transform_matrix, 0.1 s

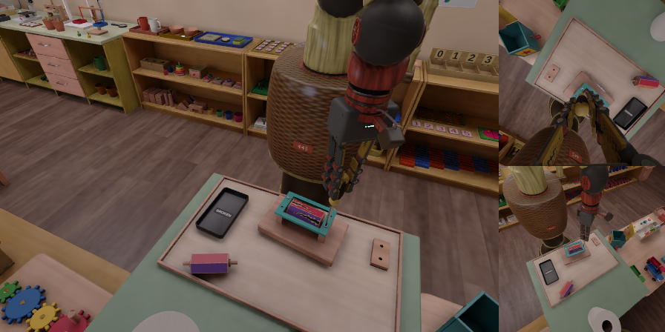R 427 145 932, -1 -1 -100, 65 -76 0, 24. Camera 853 170 1312, -67 -36 -65, -47 88 0
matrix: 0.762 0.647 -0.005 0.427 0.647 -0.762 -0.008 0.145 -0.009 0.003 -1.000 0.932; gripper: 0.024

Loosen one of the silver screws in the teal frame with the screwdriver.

matrix: 0.762 0.647 -0.002 0.427 0.647 -0.762 -0.005 0.145 -0.005 0.002 -1.000 0.932; gripper: 0.015
